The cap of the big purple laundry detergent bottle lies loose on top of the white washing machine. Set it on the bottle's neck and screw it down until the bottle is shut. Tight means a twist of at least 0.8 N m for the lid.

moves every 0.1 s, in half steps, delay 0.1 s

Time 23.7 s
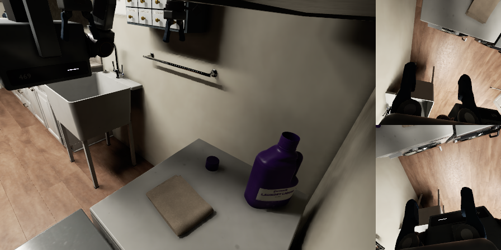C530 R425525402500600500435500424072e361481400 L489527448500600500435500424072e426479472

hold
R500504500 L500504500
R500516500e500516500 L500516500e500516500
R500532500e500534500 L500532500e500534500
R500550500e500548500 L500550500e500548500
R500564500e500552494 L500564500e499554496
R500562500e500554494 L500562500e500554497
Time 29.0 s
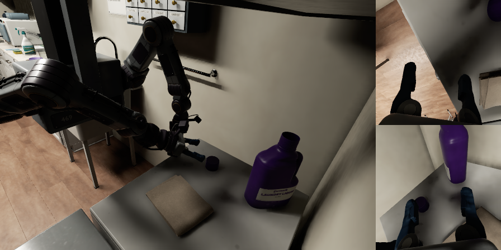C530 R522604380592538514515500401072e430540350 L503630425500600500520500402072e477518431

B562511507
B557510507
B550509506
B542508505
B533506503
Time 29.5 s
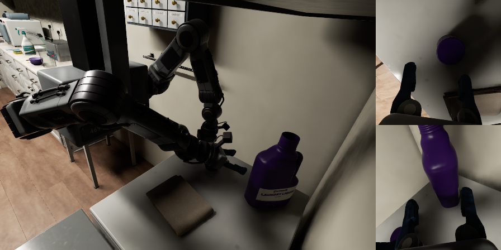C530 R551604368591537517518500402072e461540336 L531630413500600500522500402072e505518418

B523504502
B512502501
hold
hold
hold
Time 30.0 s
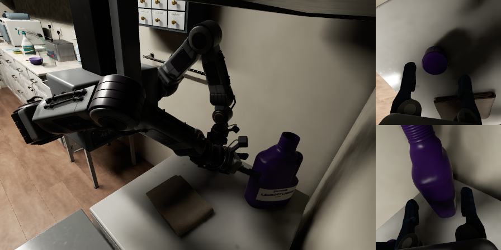C530 R559604366591538517519500402072e471540331 L538630410500600500523500403072e515518414

hold
hold
hold
L497508503
L495518507
L494536508
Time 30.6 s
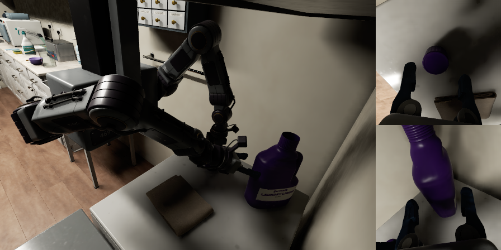C530 R558604366591538517518500402072e471540331 L538630410500600500523500403072e515518414

L494550508
L497556503
L499552501
L500542500
L499530501
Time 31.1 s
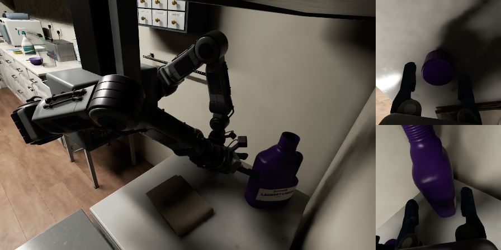C530 R558604366591538517518500402072e471540331 L537640411500600500523501403072e521525411

L500518500
hold
hold
L500500500500500500460
L500500500500500500460
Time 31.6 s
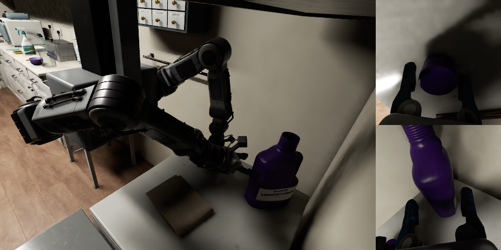C530 R558604366591538517518500402072e471540331 L537644411500600500523500403072e524529410

L500500500500500500460
L500500500500500500460
L500500500500500500460
L500500500500500500490
L500500500500500500490
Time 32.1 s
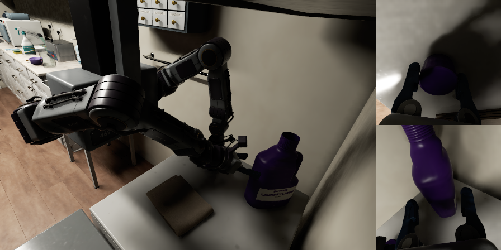C530 R558604366591538517518500402072e471540331 L537644411500600500523500403060e524529410

L500500500500500500490
L500498500
L500486500
L500470500
L503446500500498500500
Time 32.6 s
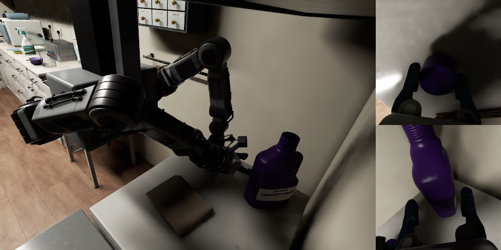C530 R558604366591538517518500402072e471540331 L537643411500600500523500403059e523528410

L506422497500494500500
L512398495500486500500
L517380492500478500500
L523372490500472500500
L527368488501466501500
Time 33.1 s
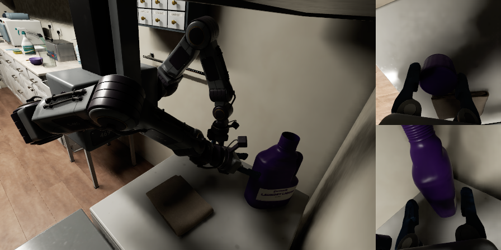C530 R558604366591538517519500402072e471540331 L539624410501600500531500405059e513515416

L533368483500462503500
L538370479500458503500
L542376475499456501500
L548382472500454500500
L551392470500454500500
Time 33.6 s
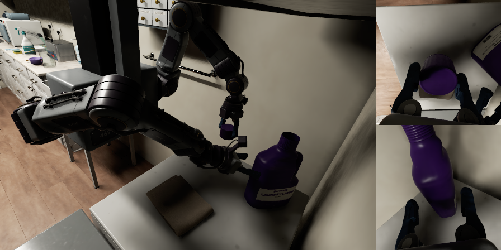C530 R558604366591538517518500402072e471540331 L546597406500600500556500417059e499505427

L552402468500452500500
L554414464500452500500
L556424460500452500500
L559436457500452500500
L560446456500452500500
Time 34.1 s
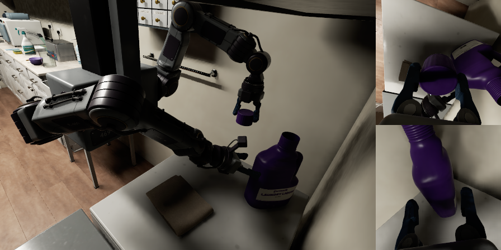C530 R558604366591538517518500402072e471540331 L557577399500600500581500441059e500505430

L563458453500452500500
L566466451500452500500
L570476444499452499500
L575486440499454499500
L575496437499458499500
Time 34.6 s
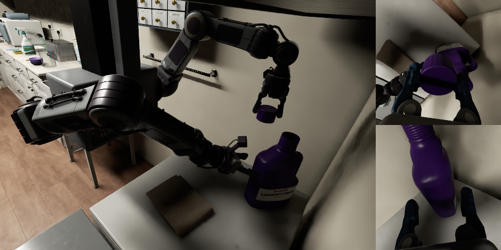C530 R558604366591538517518500402072e471540331 L570569388500600501596500472059e511511424

L574502438499462499500
L560506447499474499500
L546508461
L525508477
hold
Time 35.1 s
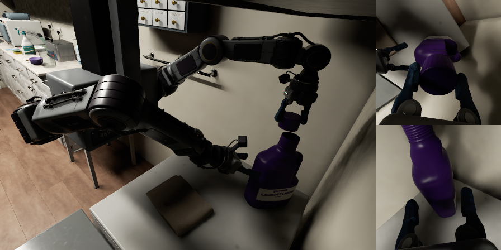C530 R559604365591538517518500402072e471540331 L583569377500600500600500492059e524527413

L504502496
hold
hold
hold
R501500501 L501502499
R501502504 L500502494
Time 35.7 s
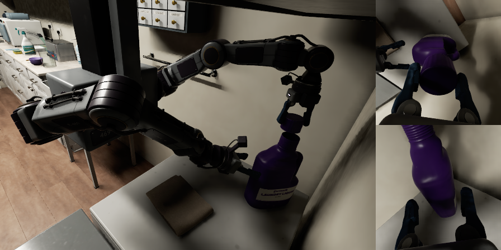C530 R559604366591538517518500402072e471540331 L584569377500600500600500492059e526530412

R504502507 L500502492
R507504507 L499502490
R510504508500502500500 L498502489
R511504506 L499502487
R511504506 L499504487
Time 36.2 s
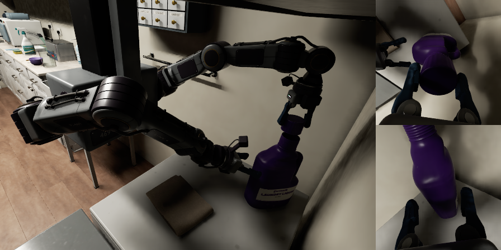C530 R560604367591538517518500402072e472541332 L584570375500600500600500492059e526531411

R513504505 L499506487
R513504505 L499508487
R513506505e506516500 L501508489
R511506503e506518495 L500510492
R513506502e506522492 L500512494
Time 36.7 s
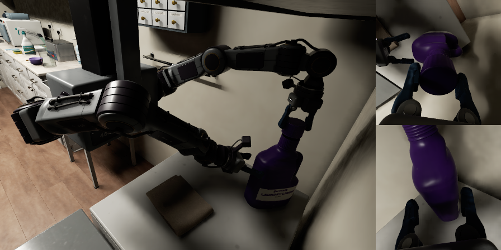C530 R562605368591538516518500402072e473543334 L584571372500600500600500493059e527533409

R513504502e506518495 L499512496
R513504502e504516499 L500514497
R513506502 L500514500
R513506502 L500514500
R513506502 L500512500
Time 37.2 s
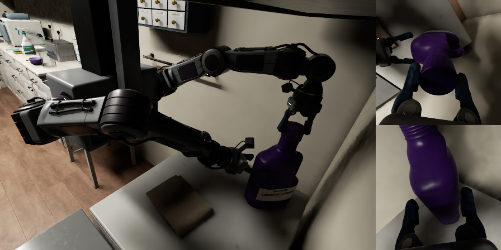C530 R565607368591538516518500402072e474547333 L584574372500600500600500492059e527534409

R513504502 L500512500
R510504502 L500514500
R510504502e504514499 L500514500
R507504502e503512497 L500514500
Re502510496 L500514500
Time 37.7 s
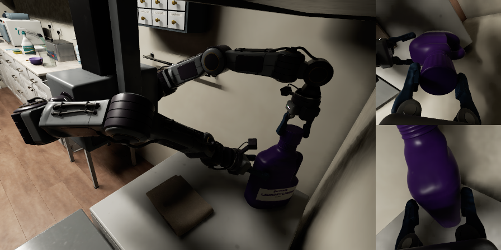C530 R568607369591538516518500402072e475549334 L584577372500600500600500492059e527533409

L500514500
L500514500
L500514500
L500514500
L500512500
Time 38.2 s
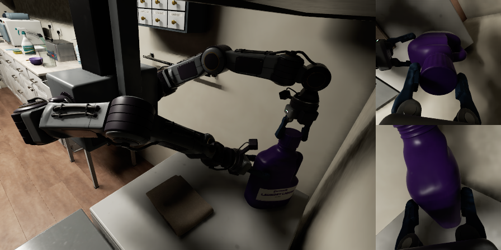C530 R568608369591538516518500402072e475551334 L584580372500600500600500492059e526533409

L500512500
L500508500
hold
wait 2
R500500500500502500460
R500500500500502500460
